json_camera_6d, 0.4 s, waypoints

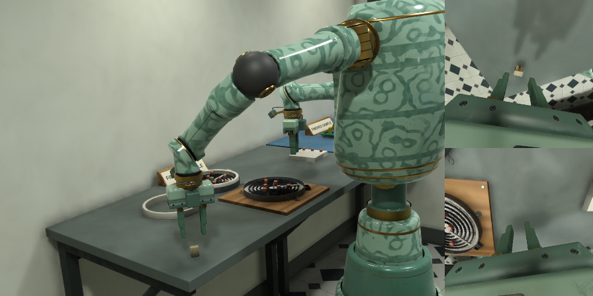R 264 8 1809, 8 97 23, 39 -24 89, 24. L -72 206 1228, 6 97 24, 97 -12 22, 40. Base. Camera 551, -7 -97 -23
{"right": {"position": [0.264, 0.008, 1.809], "rotation": [-0.918, -0.015, 0.397, 0.388, -0.244, 0.889], "gripper": 0.024}, "left": {"position": [-0.072, 0.206, 1.228], "rotation": [-0.240, -0.215, 0.947, 0.969, -0.116, 0.219], "gripper": 0.040}, "base": [0.000, 0.000, 0.000]}

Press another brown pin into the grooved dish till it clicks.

{"right": {"position": [0.338, -0.029, 1.938], "rotation": [-0.917, -0.013, 0.398, 0.389, -0.247, 0.887], "gripper": 0.024}, "left": {"position": [-0.073, 0.206, 1.228], "rotation": [-0.240, -0.215, 0.947, 0.969, -0.116, 0.220], "gripper": 0.040}, "base": [0.000, 0.000, 0.000]}
